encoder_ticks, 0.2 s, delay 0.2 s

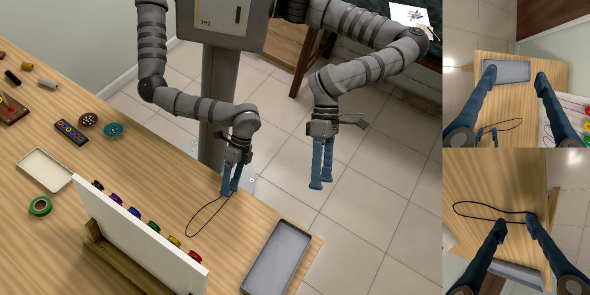R joints 53 -6 -74 81 61 -118 50, 544 136 27, 47 -4 -88, -78 44 -44, 35. L joints 101 67 -97 117 -149 88 -85, 607 371 270, 65 17 -74, 72 -46 52, 70. Camera 1189 149 1093, -60 -5 -80, -18 98 8
2652,1979,1203,2971,2747,706,2619,35,3199,2810,947,3385,348,3052,1083,70

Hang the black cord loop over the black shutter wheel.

2630,1962,1199,2999,2764,651,2670,36,3199,2810,947,3385,348,3052,1084,70
